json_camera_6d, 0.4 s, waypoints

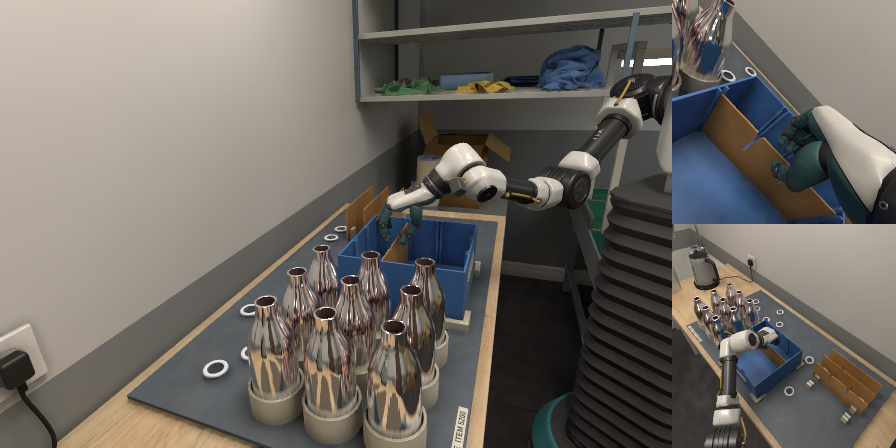R 139 33 937, -15 90 40, -98 -19 4, 21, tips 15 29 123, 21 67 125, 4 64 125, -13 64 122, -28 63 109. Base. Camera 1409, -5 -93 -36
{"arm": {"position": [0.139, 0.033, 0.937], "rotation": [-0.111, 0.383, -0.917, -0.982, -0.185, 0.041], "gripper": 0.021, "thumb": [0.015, 0.029, 0.123], "index": [0.021, 0.067, 0.125], "middle": [0.004, 0.064, 0.125], "ring": [-0.013, 0.064, 0.122], "little": [-0.028, 0.063, 0.109]}, "base": [0.000, 0.000, 0.000]}

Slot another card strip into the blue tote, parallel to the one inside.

{"arm": {"position": [0.147, -0.022, 0.969], "rotation": [-0.111, 0.383, -0.917, -0.982, -0.185, 0.041], "gripper": 0.022, "thumb": [0.015, 0.026, 0.123], "index": [0.021, 0.065, 0.126], "middle": [0.004, 0.066, 0.125], "ring": [-0.012, 0.066, 0.122], "little": [-0.028, 0.068, 0.109]}, "base": [0.000, 0.000, 0.001]}
